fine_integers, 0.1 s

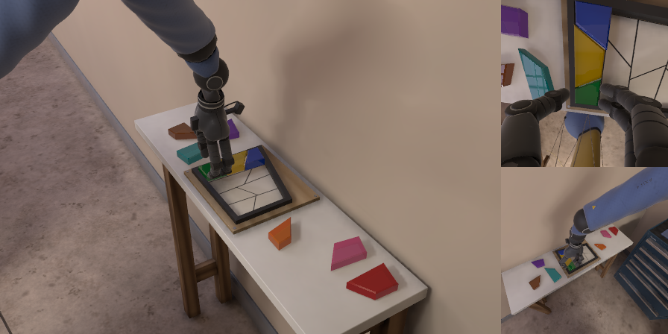R 495 -626 53, 14 13 -98, -67 -71 -19, 52, tips 0 -38 177, 15 37 178, -15 37 178. Base. Camera -515 -1110 820, 76 29 -58, 33 -94 -3
49501,-62579,5313,-27554,10952,-1164,5167,0,-3761,17655,1517,3658,17802,-1517,3654,17799,0,0,0

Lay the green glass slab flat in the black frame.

50165,-61550,8489,-28047,10622,-1797,6137,0,-4206,17655,1517,4105,17802,-1517,4101,17799,6,-1,-2
